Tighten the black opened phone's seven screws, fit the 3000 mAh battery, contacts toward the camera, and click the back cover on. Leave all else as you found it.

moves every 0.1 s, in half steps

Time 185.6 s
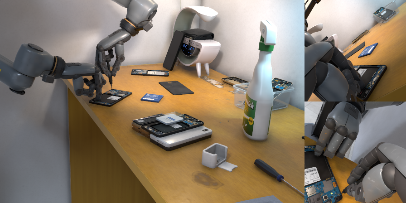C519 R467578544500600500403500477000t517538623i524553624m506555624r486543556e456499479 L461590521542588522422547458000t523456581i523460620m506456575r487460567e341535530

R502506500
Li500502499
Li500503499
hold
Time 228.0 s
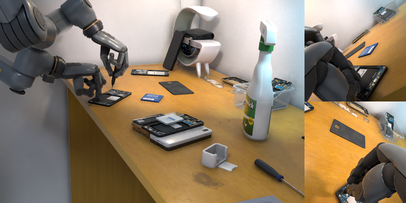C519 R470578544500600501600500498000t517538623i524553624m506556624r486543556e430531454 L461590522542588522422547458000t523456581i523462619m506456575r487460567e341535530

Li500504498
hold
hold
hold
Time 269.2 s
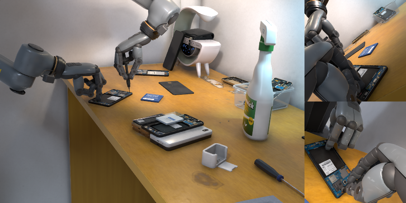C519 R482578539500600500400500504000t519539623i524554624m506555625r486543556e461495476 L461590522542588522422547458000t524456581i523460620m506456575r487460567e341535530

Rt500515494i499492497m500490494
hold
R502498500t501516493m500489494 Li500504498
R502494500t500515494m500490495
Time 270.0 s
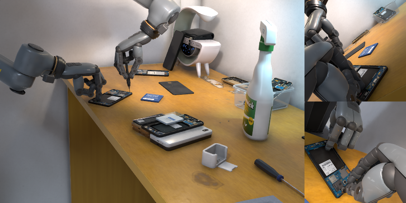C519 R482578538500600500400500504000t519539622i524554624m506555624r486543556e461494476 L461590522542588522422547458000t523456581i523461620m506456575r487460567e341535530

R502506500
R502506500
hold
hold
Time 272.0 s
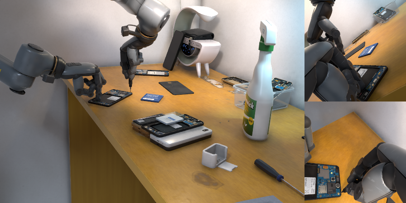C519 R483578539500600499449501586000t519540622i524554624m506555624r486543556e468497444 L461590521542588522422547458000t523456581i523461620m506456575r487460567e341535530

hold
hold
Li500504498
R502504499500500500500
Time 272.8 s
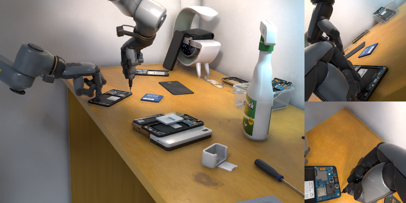C519 R483578539500600500459500591000t519540622i524554624m506555624r486543556e468497441 L461590521542588522422547458000t523456581i523461619m506456575r487460567e341535530

hold
Li500504498
hold
R500502500
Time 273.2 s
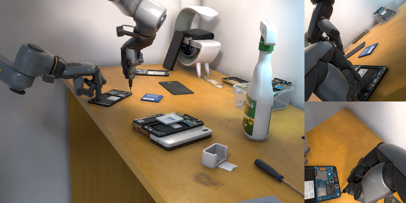C519 R483578539500600500459500591000t519540622i524554624m506555624r486543556e468497441 L461590521542588522422547458000t523456581i523461619m506456575r487460567e341535530

R500492500
R502482500500496500500t500517493i499491496m500488494
R501484502500480500500t500514495i499492497m500490495
R502494500500460500500
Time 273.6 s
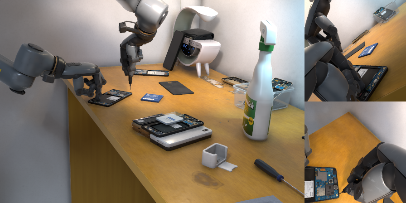C519 R483576539500600500450500586000t519539623i524554624m506555624r486543556e468496442 L461590521542588522422547458000t523456581i523461620m506456575r487460567e341535530

R502498500500436500500
R502498500500420500500t500517493m500489494
R502500500498414500500t501520492i499490496m500488494 Li500503498
R502504499498414500500t501522490i499489495m500486493
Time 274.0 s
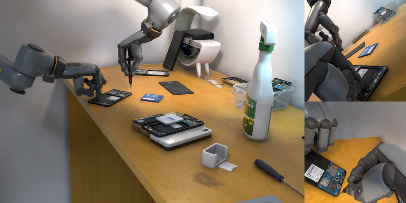C519 R483575539500600501411500545000t519539623i524554624m506555624r486543556e467496457 L461590521542588522422547458000t523456581i523462619m506456575r487460567e341535530

R503506497498414500500i499488495
R501506496498424500500 Li500503499
R500502498498456500500m500486492
R502502500
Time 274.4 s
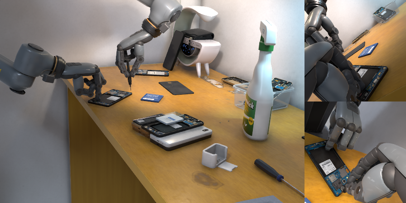C519 R483576538500600501400500504000t519540622i524554624m506555625r486543556e462494475 L461590522542588521422547458000t523456581i523461620m506456575r487460567e341535530

R504502499498498500500t500517493i499490496m500488493
Rt500514495i499492497m500490495 Li500503498
hold
Li500502499
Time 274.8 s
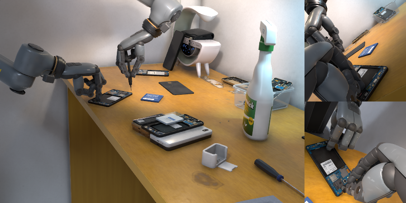C519 R483576538500600500400500503000t519539623i524554624m506555624r486543556e462494476 L461590522542588522422547458000t523456581i523461620m506456575r487460567e341535530

Rt500515494 Li500502499
hold
hold
hold
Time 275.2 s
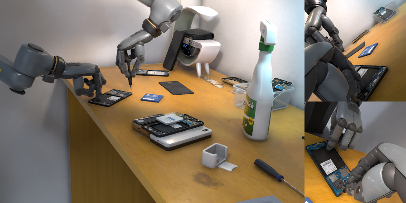C519 R483576538500600500400500503000t519539623i524554624m506555625r486543556e462494476 L461590521542588522422547458000t523456581i523461620m506456575r487460567e341535530

hold
hold
hold
hold
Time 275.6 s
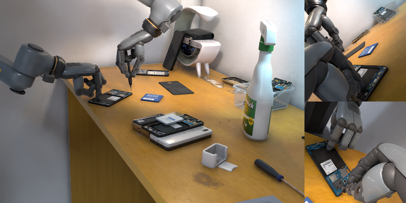C519 R483576538500600500400500503000t519539623i524554624m506555625r486543556e462494476 L461590521542588522422547458000t523456581i523461620m506456575r487460567e341535530

R500504500
R499508498
hold
R500504500 Li500502499
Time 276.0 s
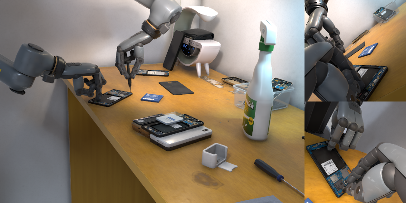C519 R483577537500600500400500503000t519539623i524554624m506555625r486543556e462495475 L461590521542588522422547458000t523456581i523461620m506456575r487460567e341535530

R500504502
R500506502
R500508502
R499506504
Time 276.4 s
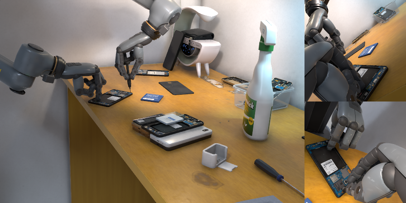C519 R482578538500600500400500503000t519539623i524554624m506555625r486543556e461495476 L461590521542588522422547458000t523456581i523461620m506456575r487460567e341535530

R500506502t500516493m500489494
Rt500519492i499490496m500488493
Rt501521491i499489496m500487493
Rt501522490i499489495m500486492
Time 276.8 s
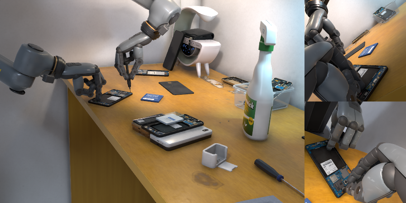C519 R482578538500600500400500503000t519539622i524554624m506555624r486543556e461495476 L461590521542588522422547458000t523456581i523460620m506456575r487460567e341535530

R502506500500506500500
R501506502500530500500i499489495e518502461
R503506503500560500500
R504508501500588500500
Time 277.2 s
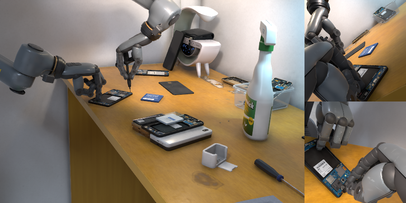C519 R482578539501600499405501533000t519540622i524554624m506555624r486543556e464496468 L461590522542588522422547458000t523456581i523460620m506456575r487460567e341535530

R504506501501606502500e524514374
R506506499501608502500
R506508499502602500500
R502506500502572500500
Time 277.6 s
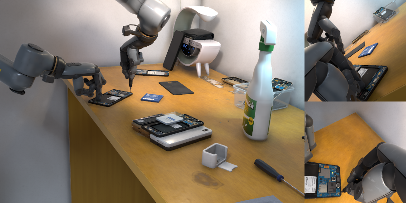C519 R483578539501600499452501588000t519540622i524554624m506555624r486543556e468497445 L461590521542588522422547458000t523456581i523460620m506456575r487460567e341535530

R500506500503532503500
hold
hold
R500506500
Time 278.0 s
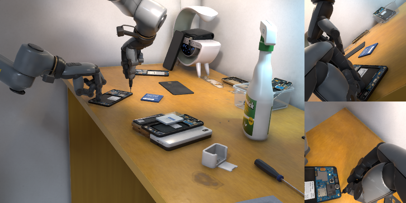C519 R483578539500600500459500591000t519540622i524554624m506555624r486543556e468497441 L461590521542588522422547458000t523456581i523460620m506456575r487460567e341535530

hold
hold
hold
hold
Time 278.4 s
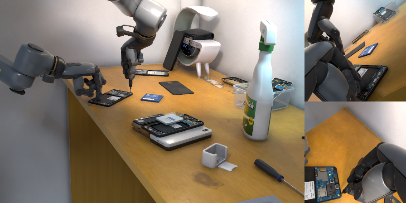C519 R483578539500600501459499591000t519540622i524554624m506555624r486543556e468497441 L461590521542588522422547458000t523456581i523460620m506456575r487460567e341535530

hold
hold
R502506499498530500500
R504508499498560500500
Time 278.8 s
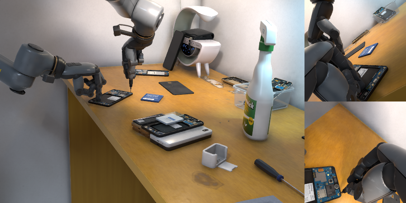C519 R483578539501600499473501596000t519540622i524554624m506555624r486543556e468497440 L461590522542588522422547458000t523456581i523460620m506456575r487460567e341535530

R502508500500574502500e478532456
R502508500501578502500e458560459
R502506500502582500500e443576470
R502508499500594500500
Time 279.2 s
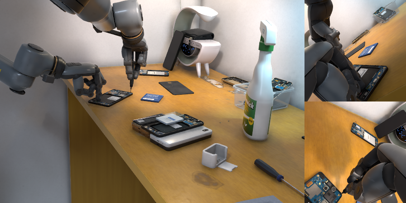C519 R484578539500600500530500595000t519540622i524554624m506555624r486543556e461507432 L461590521542588522422547458000t523456581i523460620m506456575r487460567e341535530

R504506499500598500500
R505506497502566499500
hold
R502506500500504500500 Li500503498
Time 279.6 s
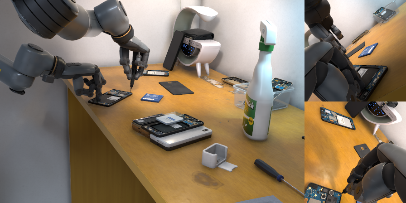C519 R484578539500600501564499577000t519540622i524554624m506555624r486543556e450518432 L461590521542588522422547458000t523456581i523460620m506456575r487460567e341535530

hold
hold
hold
Li500503499
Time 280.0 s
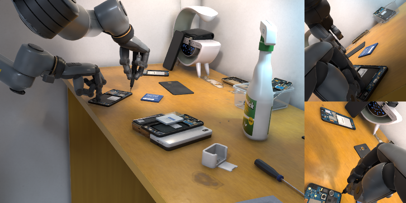C519 R484578539500600501564499577000t519540622i524554624m506555624r486543556e450518433 L461590522542588522422547458000t524456581i523461620m506456575r487460567e341535530

Li500504498
hold
hold
hold
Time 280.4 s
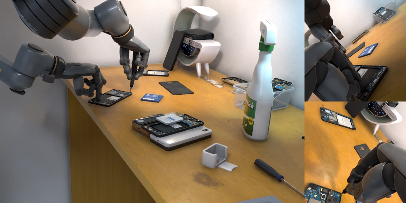C519 R484578539500600501564499577000t519540622i524554624m506555624r486543556e450518433 L461590522542588522422547458000t523456581i523461620m506456575r487460567e341535530

hold
Li500504498
hold
R502506499500508500500
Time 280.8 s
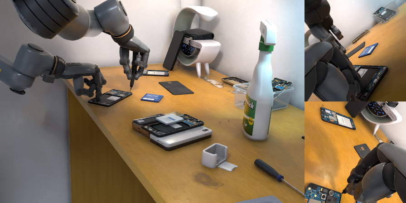C519 R484578539500600501564499577000t519540622i524554624m506555624r486543556e450518433 L461590522542588522422547458000t523456581i523461620m506456575r487460567e341535530

R502506499500534500500
R502508499498562501500
R500508498498590501500e450542556
R501508496500608502500e447538578
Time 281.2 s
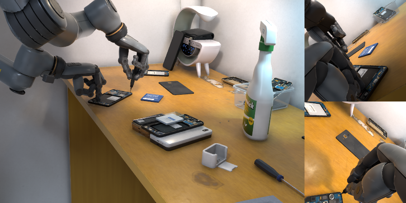C519 R485578538500600500593500536000t519540622i524554624m506555624r486543556e443525439 L461590521542588522422547458000t523456581i523461620m506456575r487460567e341535530

R501508494500614500500e445528594
R497508495498604500500e454514596
R496508499498564500500
R498508500
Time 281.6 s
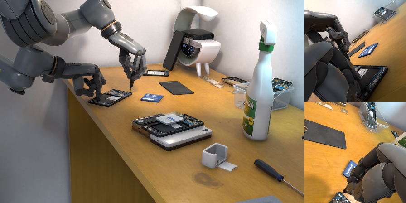C519 R485578538500600500597500478000t519540622i524554624m506555624r486543556e434528456 L461590521542588522422547458000t523456581i523461620m506456575r487460567e341535530

Rt500521490
hold
R500508502500508502500
R500508500500534502500
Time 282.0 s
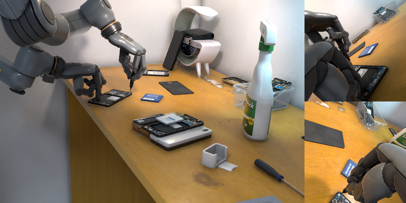C519 R485578537500600500596500472000t519540622i524554624m506555624r486543556e434528457 L461590521542588522422547458000t523456581i523461620m506456575r487460567e341535530

R499508498500564502500
R497508497500590502500
R496508499500606502500
R494510501498614501500e501440607
